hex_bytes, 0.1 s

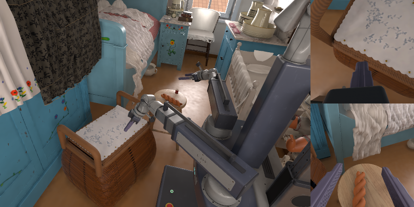R 274 682 1292, -66 46 59, 66 0 75, 74. L -91 783 806, -46 89 2, 6 0 100, 0. Camera 1404, 5 59 81, 100 -9 0

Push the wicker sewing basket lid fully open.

7A07FF8318008008001337CE7FD85B80282D800FF0
